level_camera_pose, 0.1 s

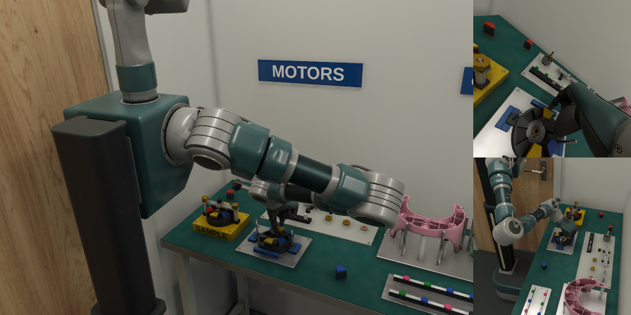R 87 686 1013, 1 100 3, 53 -3 84, 11, tips 16 28 124, 16 64 125, 6 45 63, -10 43 56, -22 41 51. Base. Camera 737, -3 41 91, 100 7 0
R522672503501600503553497584011t500500500i500500500m500500500r500500500l500500500 B500500500

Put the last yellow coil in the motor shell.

R521667506501600503553497585018t500496500i500505500m500500506r500498504l500498504
